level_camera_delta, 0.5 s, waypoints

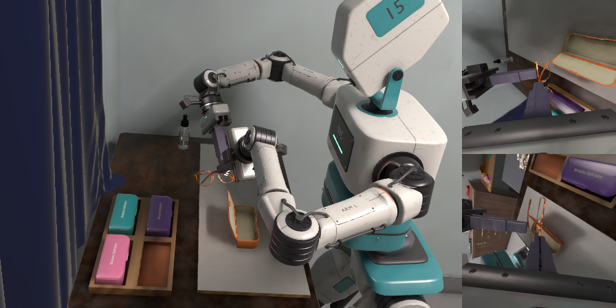R 57 768 1323, 28 71 -65, -27 71 65, 2. L 49 747 1275, -29 70 65, 28 71 -64, 0. Base. Camera 940, 5 48 88, 100 -10 0

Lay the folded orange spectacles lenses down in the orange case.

R500500500500500500498 L490508504500500500514 B500500500
